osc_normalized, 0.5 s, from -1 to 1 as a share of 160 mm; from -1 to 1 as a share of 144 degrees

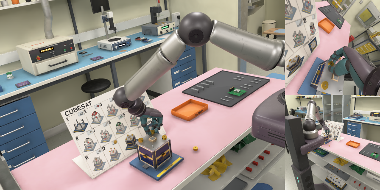R 533 246 988, 0 0 -100, 0 -100 0, 11, tips 15 33 124, 24 59 125, 6 60 125, -10 40 63, -21 39 57. Base. Camera -223 833 1585, 73 -55 -41, -64 -75 -14

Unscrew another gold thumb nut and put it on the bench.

[-0.008, -0.007, 0.002, 0.001, 0.002, 0.355, 1.00, 0.007, 0.044, -0.020, -0.008, -0.025, -0.009, 0.000, -0.019, -0.013, 0.001, 0.004, -0.025, -0.004, 0.003, -0.016, 0.000, 0.000, 0.000]
